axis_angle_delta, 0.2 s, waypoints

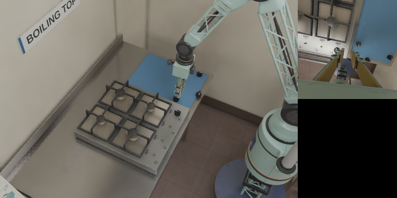R 609 23 1002, 0 1 -100, 7 -100 -1, 29. Camera 269 1171 2376, 26 -57 -78, -89 -45 3

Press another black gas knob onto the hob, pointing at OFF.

position: 2.4 -5.3 -3.0; rotation: -0.16 -0.05 0.99 3.0
